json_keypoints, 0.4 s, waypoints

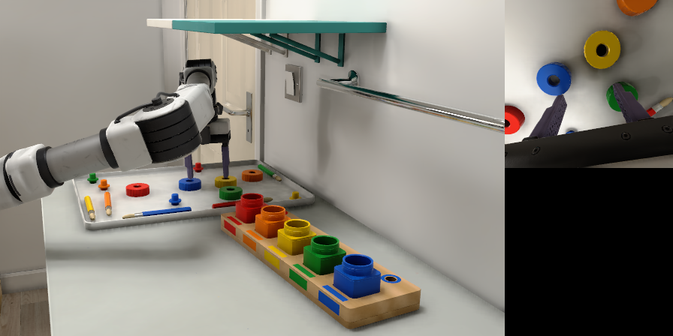R 723 193 51, 6 0 -100, 90 -42 6, 71. Base. Camera 355 -1025 402, 35 90 -26, 93 -36 1
{"arm": {"points": [715.4, 192.8, 171.2, 682.0, 211.8, 48.8, 764.4, 173.5, 54.2]}, "base": [0.0, 0.0, 0.000]}

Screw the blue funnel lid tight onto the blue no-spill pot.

{"arm": {"points": [693.0, 240.1, 172.6, 648.4, 250.7, 52.7, 736.6, 228.1, 52.5]}, "base": [-0.1, -0.2, 0.000]}
